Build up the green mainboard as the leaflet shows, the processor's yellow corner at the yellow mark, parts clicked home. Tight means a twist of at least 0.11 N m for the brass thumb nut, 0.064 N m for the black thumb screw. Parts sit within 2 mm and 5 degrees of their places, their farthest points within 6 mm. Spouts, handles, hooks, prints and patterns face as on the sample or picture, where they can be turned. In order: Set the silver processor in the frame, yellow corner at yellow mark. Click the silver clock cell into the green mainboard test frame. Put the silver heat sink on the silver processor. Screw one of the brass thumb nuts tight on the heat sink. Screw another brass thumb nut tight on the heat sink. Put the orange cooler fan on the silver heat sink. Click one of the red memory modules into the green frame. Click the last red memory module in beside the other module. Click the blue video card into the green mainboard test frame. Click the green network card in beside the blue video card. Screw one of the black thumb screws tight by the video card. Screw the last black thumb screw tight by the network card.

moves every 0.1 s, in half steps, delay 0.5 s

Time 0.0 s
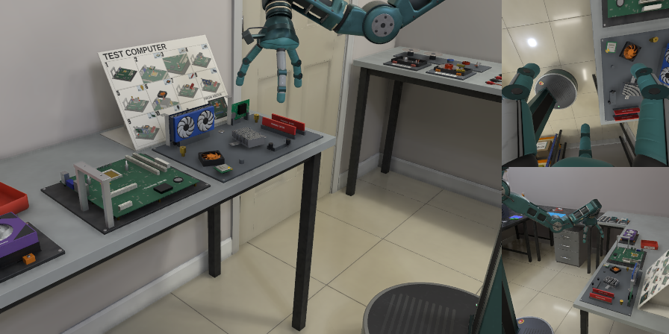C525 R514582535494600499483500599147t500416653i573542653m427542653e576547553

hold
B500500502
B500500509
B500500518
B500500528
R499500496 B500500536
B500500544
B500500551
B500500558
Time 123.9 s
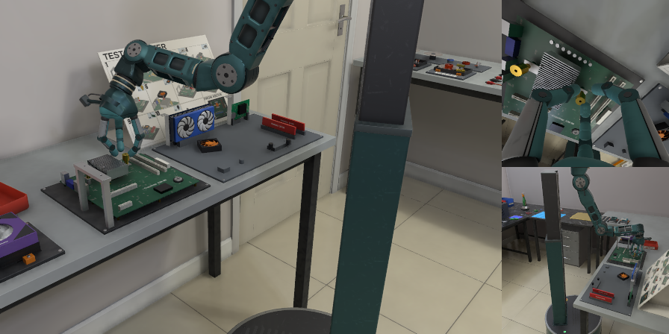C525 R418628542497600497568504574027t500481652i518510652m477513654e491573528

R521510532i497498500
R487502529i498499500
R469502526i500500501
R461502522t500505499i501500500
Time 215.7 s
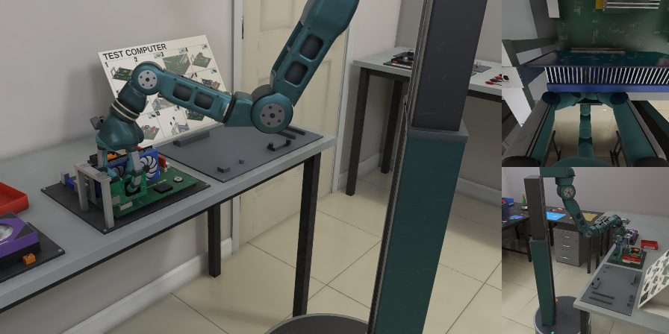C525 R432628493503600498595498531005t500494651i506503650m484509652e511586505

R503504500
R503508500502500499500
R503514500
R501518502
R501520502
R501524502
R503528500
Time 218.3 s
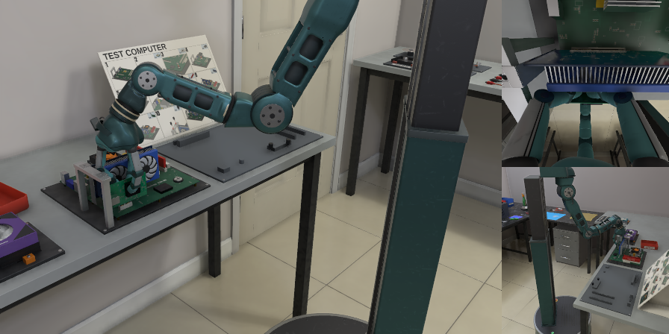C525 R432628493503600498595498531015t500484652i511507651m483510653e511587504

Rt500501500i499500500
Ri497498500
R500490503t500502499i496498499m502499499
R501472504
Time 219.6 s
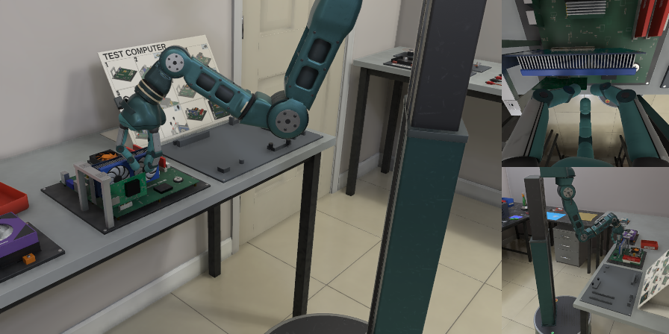C525 R443619504494600498596506527018t500482653i516509653m486508652e521590507

R575510573508510504500
R573510575508510501500
R573510575507510499500
R573510575507508496500
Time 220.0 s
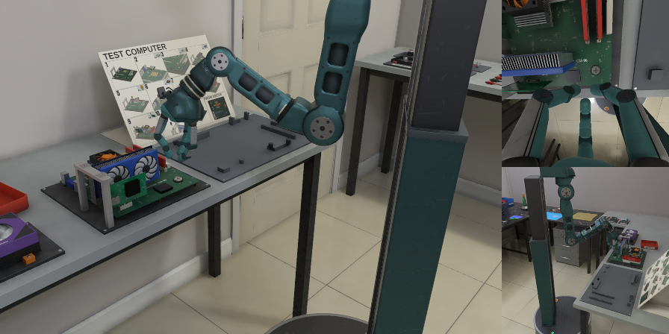C525 R460620521483599501596516521018t500482653i516509653m485508652e542595509

R573510575508508494500
R574510576506510492500
R574510576504510492500
R573510577502510490500
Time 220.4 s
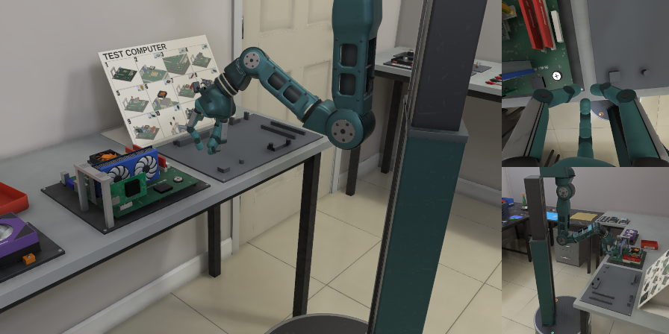C525 R476622537480598508597518515018t500482653i516509653m485508652e555594503

R573510577501510489500
R573510577497510487500
R573508577493510488500
R573510577490508488500
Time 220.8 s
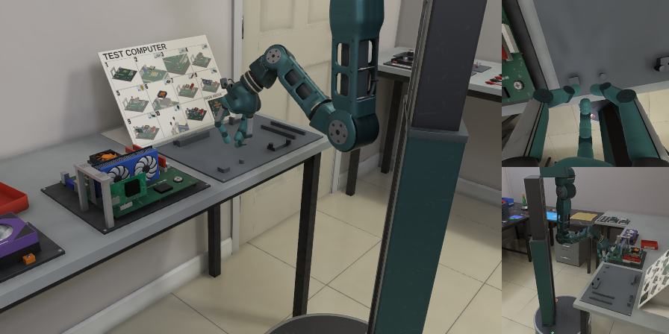C525 R493624554484598513599515509018t500483653i516509653m485508652e555594497

R570510574488508489500
R562510565488508492500
R549510553491506495500
R536508537493504495500
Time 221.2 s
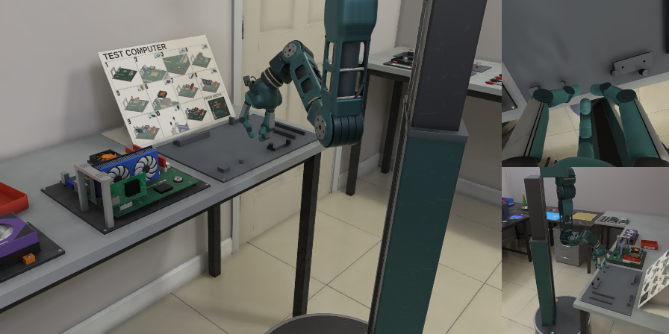C525 R509626571492599513600507502018t500483653i516509653m485508652e549595503

R523506525495502497500
R514506514
R508506509499502498500
R504504505
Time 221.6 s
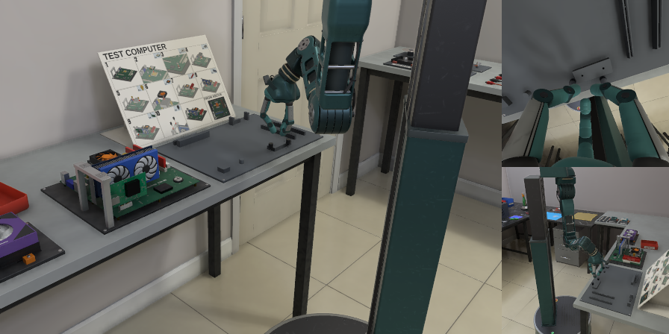C525 R524629586499600504600501496018t500483653i516509653m485508652e547594519

R501502502
hold
hold
hold
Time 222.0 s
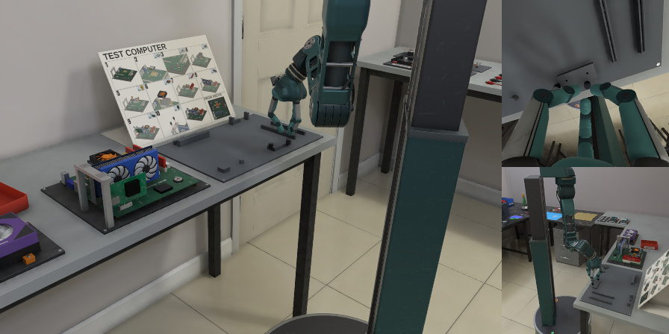C525 R529630591500600500600500494018t500483653i516509653m485508652e547593526

hold
R502510499t500497500i502501500m497502500
R503520497501500502500
R503526497
R502526499
R500522500
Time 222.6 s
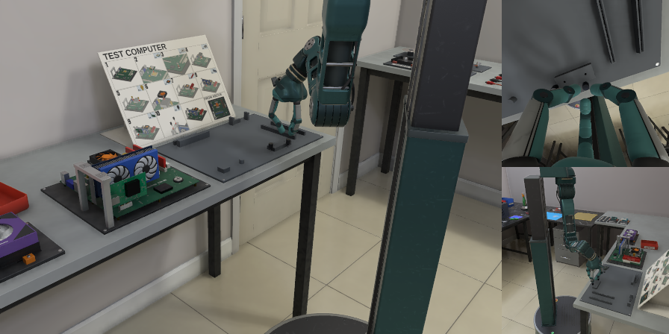C525 R529631591501600500600499493018t500483653i516509653m485508652e547592527

R500516500
R500510500
hold
hold
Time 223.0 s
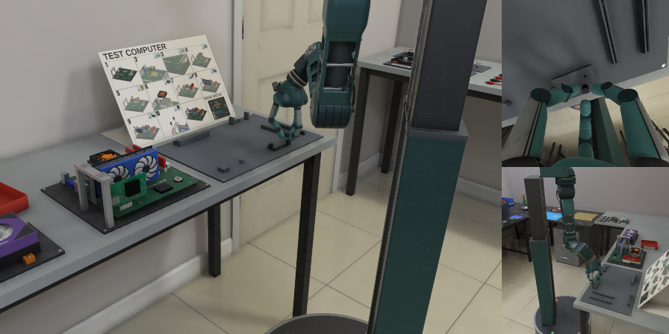C525 R530635591500600500600500493023t500480653i517510653m483510652e547593525

hold
Rt500505500i495497500m504498500
hold
Rt500505500m504498500
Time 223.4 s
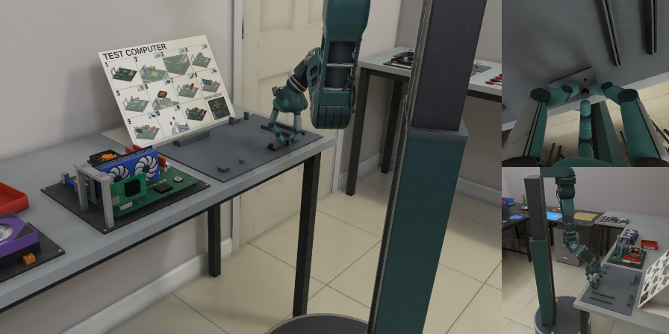C525 R530638591500600500600500493024t500480653i517510653m482510652e548593525

Rt500505500i495497500m504498500
Rt500505500i495497500m504498500
Rt500505500i495497500m504498500
Rt500503498i496498497m503498498
Rt500506496i492495494m508495495
Rt500510494i487493491m512493492
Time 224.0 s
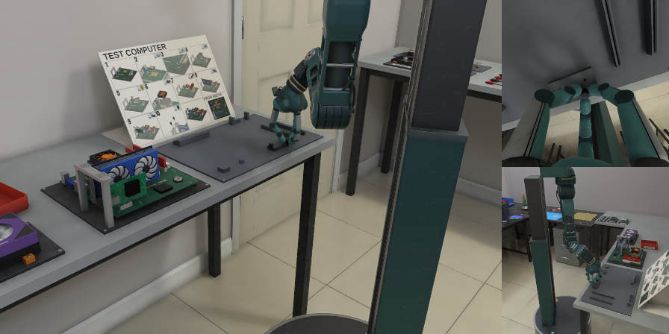C525 R530638591500600500600500493015t500484653i513508653m486508652e548593525

Rm512493493
R500498500i488493493
R500494500
R500488500
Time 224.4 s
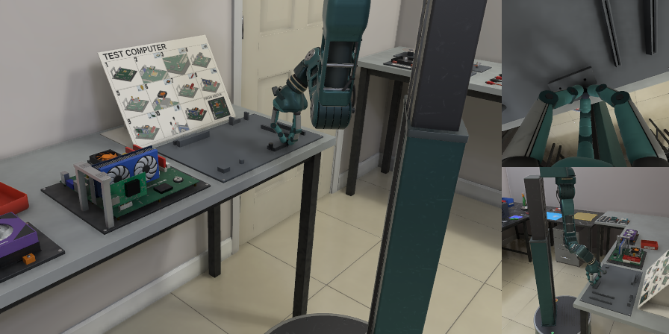C525 R530638591500600501600500493010t500487654i511506654m487507653e548593525

R500484500
R500484500
R500484500
R500488500
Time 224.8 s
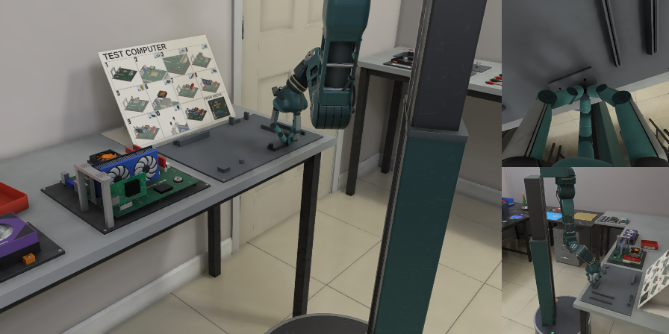C525 R530638591500600500600500493008t500488652i510506652m488507652e548593525

hold
hold
hold
R487488490498494501500
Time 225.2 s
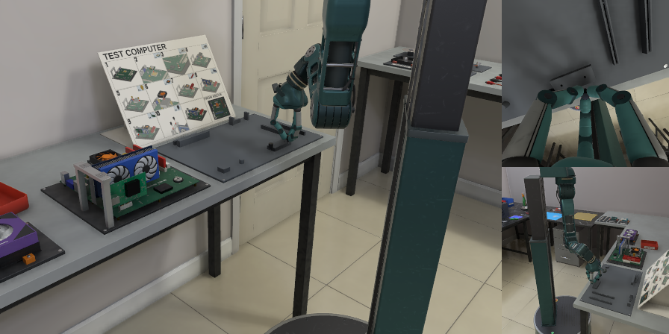C525 R530635591500600500600500493008t500488652i510506652m488507652e548593525

R469478476500488500500
R448472457500480500500
R430472439500472500500
R421474431500468500500
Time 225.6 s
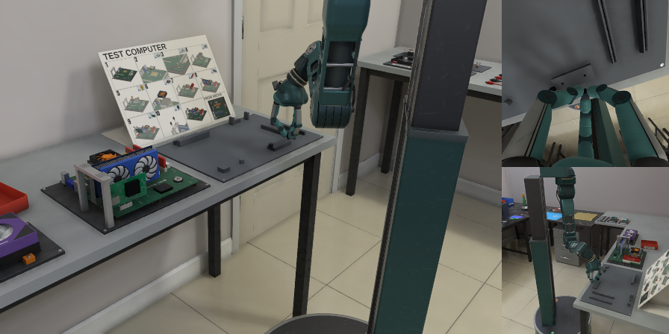C525 R530634591500600500600500493008t500488652i510506652m488507652e548593525

R418476430500466500500
R418478430497466500500
R417478432497468500500
R415478430498468501500
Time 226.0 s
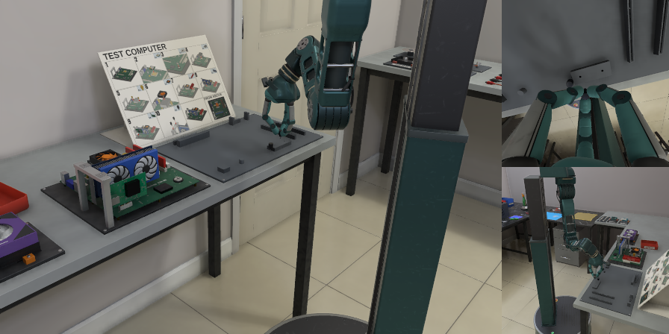C525 R521629584500600500600500505008t500488652i510506652m488507652e546593524

R415478430498466501500
R415478430498466501500
R415478430498466501500
R417478429498466501500
